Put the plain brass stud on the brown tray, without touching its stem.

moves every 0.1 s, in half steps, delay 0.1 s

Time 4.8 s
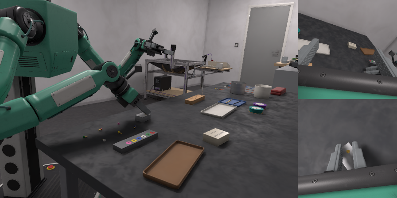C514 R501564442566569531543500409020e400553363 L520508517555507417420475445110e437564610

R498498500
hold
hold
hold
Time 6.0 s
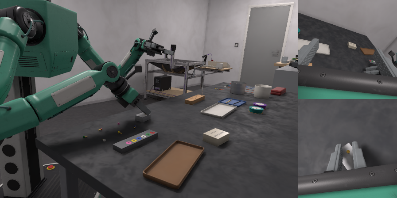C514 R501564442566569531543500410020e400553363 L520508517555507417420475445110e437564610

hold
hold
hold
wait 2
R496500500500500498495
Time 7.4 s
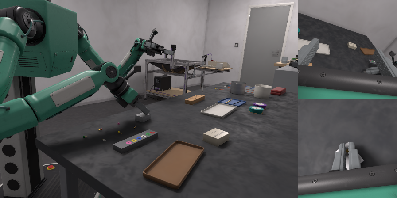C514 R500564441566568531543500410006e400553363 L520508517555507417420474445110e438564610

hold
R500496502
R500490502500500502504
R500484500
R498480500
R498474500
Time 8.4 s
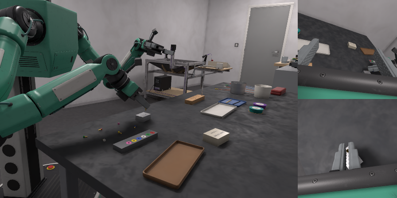C514 R500558442565569531543501410006e403552362 L520508517555507417420474445110e438564610

hold
R503494486498506498500
R509486471498512498500
R512482451500518500500
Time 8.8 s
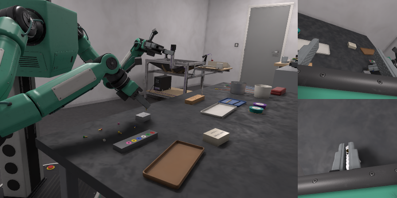C514 R501556439567569528539500408006e402551362 L520508517555507417420474445110e438564610

R518480433500526500500
R521480415500532500500
R524482406500536500500
R527486398498540498500
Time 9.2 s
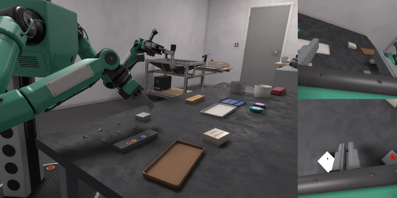C514 R506553422571569513518501402006e400548359 L520508517555507417420474445110e437564610

R527490398498540498500
R527492400498538500500
R525496398500538500500
R525500398500540498500
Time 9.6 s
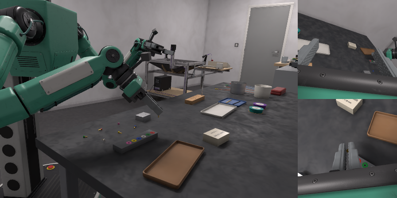C514 R512551400573568493490500401006e398546357 L520508517555507417420474445110e437564610

R523504398498540498500
R523510400498538500500
R522516404498538500500
R519522415498534500500
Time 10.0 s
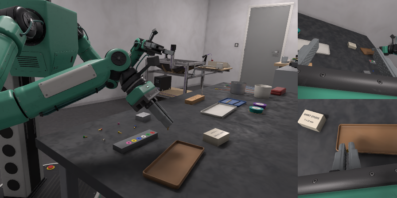C514 R517554378568568472462500407006e399547358 L520508517555507417420475445110e437564610

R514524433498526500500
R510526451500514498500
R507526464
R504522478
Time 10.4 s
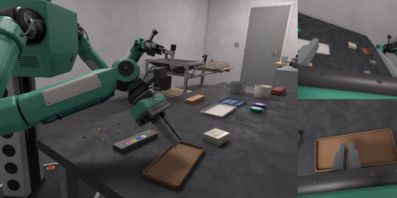C514 R520560366564568465451501413006e399548359 L520508517555507417420475445110e438564610

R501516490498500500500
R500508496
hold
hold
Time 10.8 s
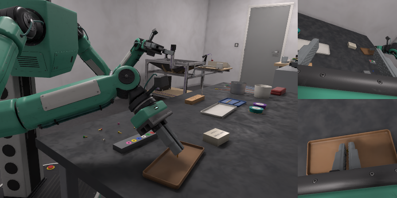C514 R521563364564568464451500413006e398549359 L520508517555507417420475445110e437564610

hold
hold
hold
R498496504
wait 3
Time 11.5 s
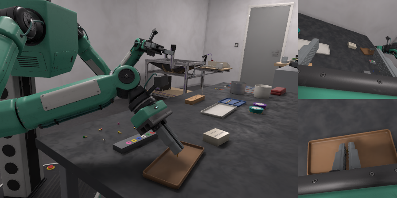C514 R520562365564568464451500413006e398549359 L520508517555507417420475445110e437564610

hold
R500502502
R500506502
R498508502
R496508502
R498506502
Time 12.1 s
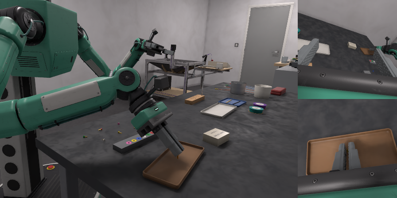C514 R521564365564568464451500413006e398550360 L520508517555507417420475445110e437564610

R498504500
R498502500
R498502502
hold
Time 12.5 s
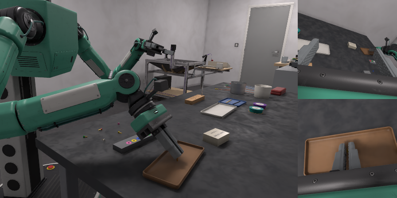C514 R521565365564568464451500413006e398550360 L520508517555507417420475445110e437564610

R498498502
hold
hold
hold
hold
hold
R498498502500500500524
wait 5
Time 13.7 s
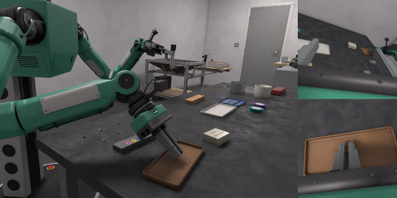C514 R520565365564568464451500413025e398550360 L520508517555507417420475445110e437564610

R500496500500500500515
R498482502
R496464504500500500521
R485438509
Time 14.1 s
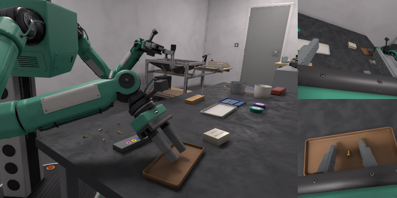C514 R520563365564568464451500413055e398549359 L520508517555508417420475445110e437564610

R471418516500500500523
R460418521
R458432525500500500523
R464454521
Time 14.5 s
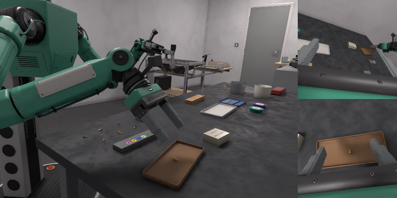C514 R514548368564568464451500413099e398543355 L520508517555507417420475445110e437564610

R473468514
R485484509
R494492503
hold
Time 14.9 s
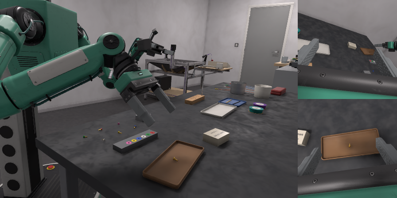C514 R510543371564568464451500413110e397542354 L520508517555507417420475445110e437564610

hold
hold
hold
hold
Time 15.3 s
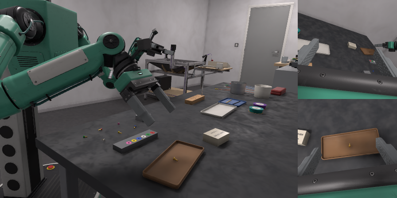C514 R510543371564568464451500413110e397542354 L520508517555507417420475445110e438564610

hold
hold
hold
hold
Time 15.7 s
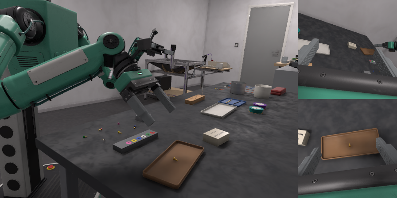C514 R510543371564568464451500413110e397542354 L520508517555507417420475445110e438564610

done
